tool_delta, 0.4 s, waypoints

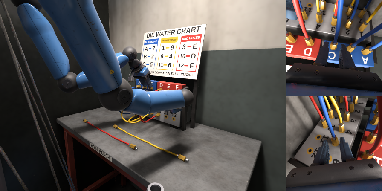R 131 247 820, -18 43 88, -37 -86 34, 30. L 28 145 910, 43 78 46, -74 1 68, 30. Base. Camera 384, 0 22 97, 100 -1 0

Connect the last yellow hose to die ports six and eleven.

R506476467520488505500 L529524447492501489500 B500500500
